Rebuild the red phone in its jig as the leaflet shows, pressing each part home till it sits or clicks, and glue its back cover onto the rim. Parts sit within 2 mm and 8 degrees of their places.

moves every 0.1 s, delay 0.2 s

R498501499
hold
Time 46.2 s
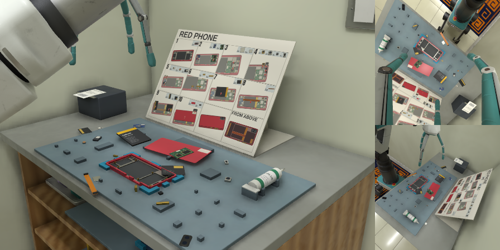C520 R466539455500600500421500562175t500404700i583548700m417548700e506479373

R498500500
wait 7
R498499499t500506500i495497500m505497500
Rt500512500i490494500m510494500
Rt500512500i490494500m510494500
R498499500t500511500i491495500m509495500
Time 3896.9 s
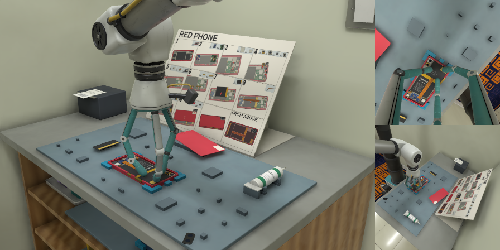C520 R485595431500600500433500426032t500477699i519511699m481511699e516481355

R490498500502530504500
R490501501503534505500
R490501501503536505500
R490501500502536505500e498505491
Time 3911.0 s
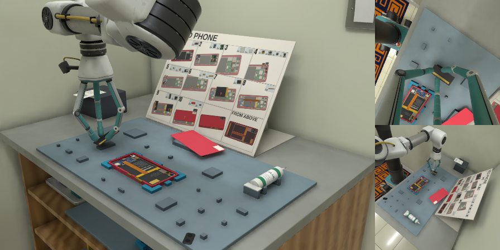C520 R449591473500600500570500572023t500482698i516509699m485508698e491513392

R498510500
R499510500
R499509500
hold
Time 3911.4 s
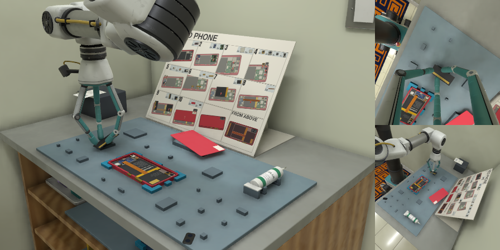C520 R448594473500600500569500572023t500482698i516509699m485508698e490514392

R498503499
Rt500498500i500501500m500501500
Rt500495501i504503501m496504501
Rt500492501i506504501m493505501
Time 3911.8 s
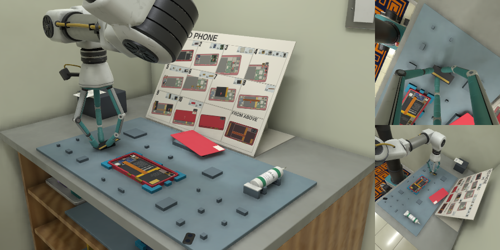C520 R448595473500600500569500572023t500482698i516509699m485508698e489515392

Ri506504501m493504501
hold
hold
hold
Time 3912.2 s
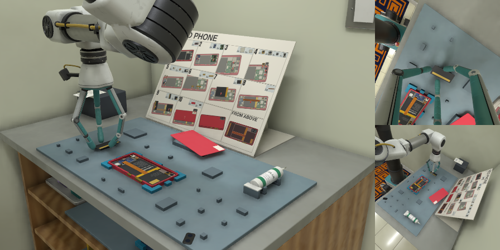C520 R448596473500600500569500572038t500474699i522513700m478512699e489515391

R499501501
R499502501501499499500
R499502502501498499500
R499502501501497499500
R499502501
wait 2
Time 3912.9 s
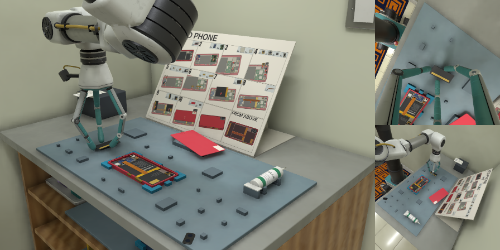C520 R448596473501600501568499574040t500474699i523513700m478513699e489515392

hold
Rt500502500i498498500m502499500
Rt500503500i495497499m504498499
Rt500503500m505497499
Rt500501500i499499500m501499500
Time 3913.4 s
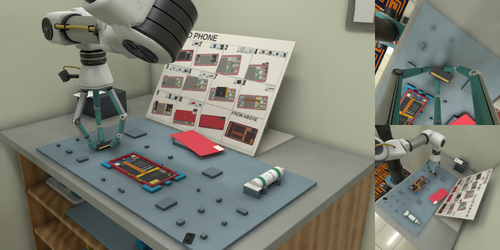C520 R448596474501600501567499574037t500475699i522512700m479512699e489515392

Ri502501501m499501501
hold
Ri501501500
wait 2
Rt500501500i497498499m503498499
Rt500503499i495497498m505497498
Rt500501500i498499500m502499500
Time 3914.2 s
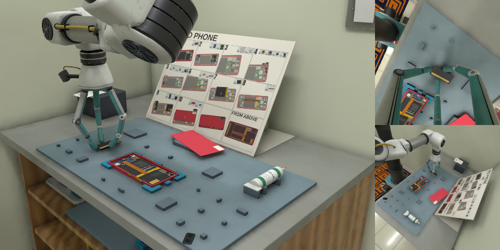C520 R448596474501600501567499574033t500477699i520512699m480512700e489515392

Rt500503500i497499500m503498500
Ri498499500
Rt500503499i497498499m504498499
Ri498499500m503499500
Rt500501500m502499500
hold
Rt500501500i497499499m503499499
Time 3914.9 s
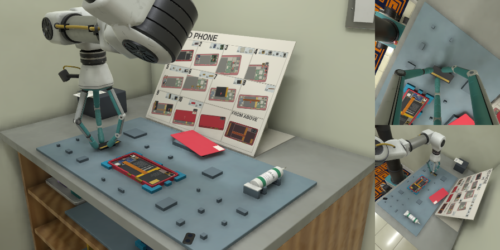C520 R449596474501600501567499574025t500481699i517509699m484509699e489515392

hold
hold
Rm503498499
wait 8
R498500500
hold
hold
hold
hold
R499500499
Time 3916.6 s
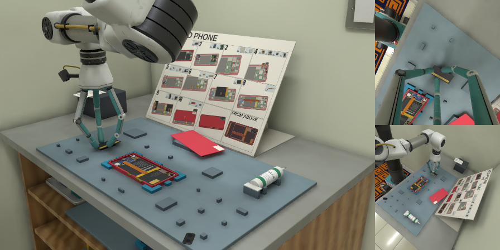C520 R448596474501600501567499574024t500482698i517509699m484508699e489515392

hold
R499499499
R499498500
R499497500e503495502
R499497500
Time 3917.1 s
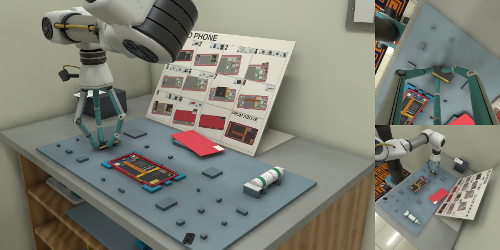C520 R448596474501600501567499574024t500482698i517509699m484508699e489515392

hold
R498499499
hold
hold
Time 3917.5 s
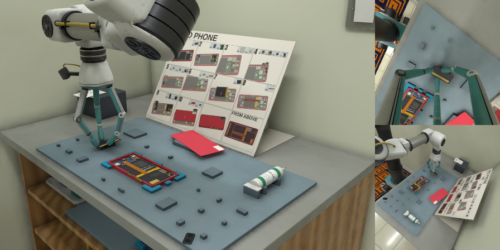C520 R449595474501600501567499574024t500482698i517509699m484508699e490514392

hold
R499498500
R499496500
R499492500
R498490499
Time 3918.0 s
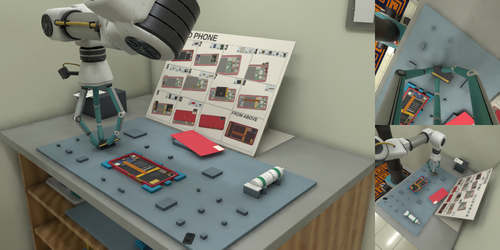C520 R449594474501600501567499574024t500482698i517509699m484508699e490514392

R498492499
hold
R499499500
hold
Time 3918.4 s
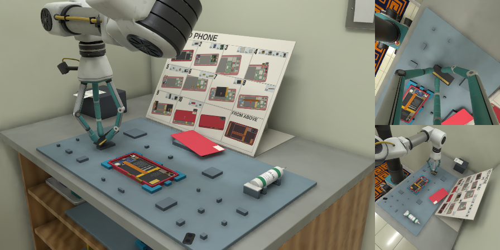C520 R448591474501600501567499574023t500482698i516509699m485507699e491513392

hold
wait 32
R499498499501496499500
R500497497501490499500
R502497495501481498500
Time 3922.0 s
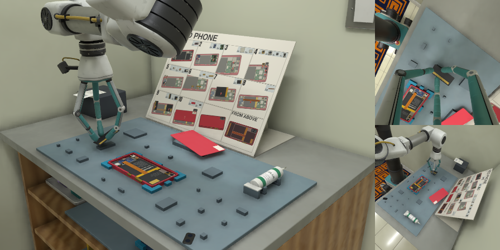C520 R449591474501600501567499574023t500482698i516509699m485507699e491513392

R504499493501473498500
R506500492501466497500
R506500491501463496500e515483496
R507500491500462496500e515481497
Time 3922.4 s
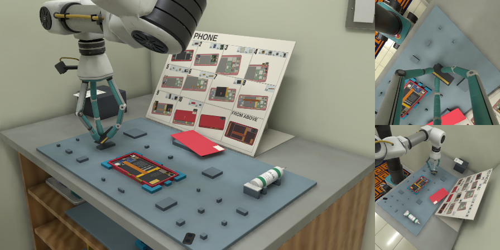C520 R450590473502600502553497585023t500482698i516509699m485507699e493511391

R506500491500461496500e514481498
R507501491500461495500
R506501491500461495500
R506501491500461495500
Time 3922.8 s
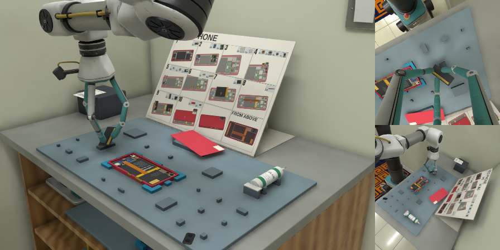C520 R452590470505600505512494599023t500482698i516509699m485507699e498505390

R506501491499461495500
R506500491499461494500
R506500491498462494500e511481498
R507500491498462493500e511481498
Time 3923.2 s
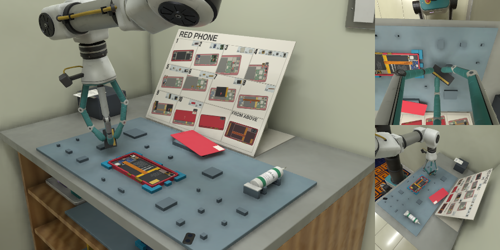C520 R455590467508599508467495594023t500482698i516509699m485507699e501501388

R506501491498461493500e510481498
R506501491498461493500e510482497
R506501490497461493500
R507501491497462493500
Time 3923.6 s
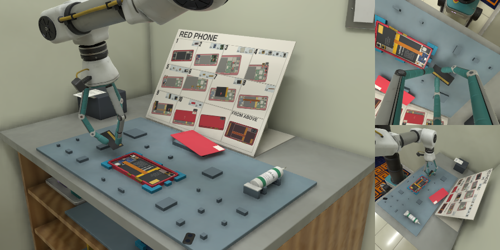C520 R458590465511599511430500571023t500482698i516509699m485507699e505495388

R507501491497462492500
R506501491497462492500
R506500491497462492500
R506500491496462492500
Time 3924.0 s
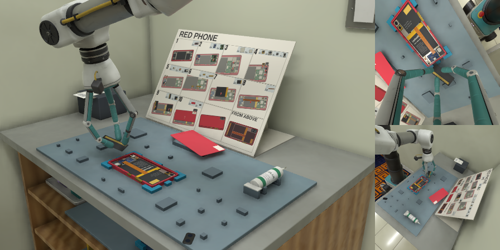C520 R461590462513598513406508534023t500482698i516509699m485507699e507490387

R506500491496462491500e507479501
R506501491495462491500
R506501491495462491500
R506501491495463491500
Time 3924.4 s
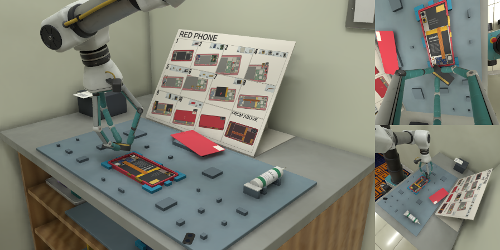C520 R464590459516597516402518490023t500482698i516509699m485507699e509484386

R506501491495464491500e504494492
R506502492496468491500e503499491
R504503493496473493500e502505489
R503507495497482495500e501508490
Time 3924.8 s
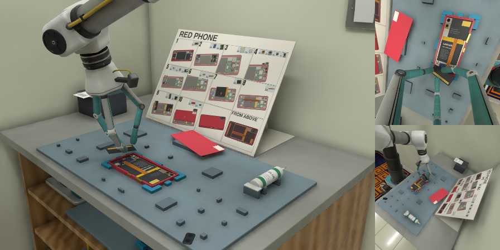C520 R466590457519596519418526449023t500482698i516509699m485507699e511479387

R501510497e499512492
R499509499e499511494
R499506500500499499500e499506497
hold
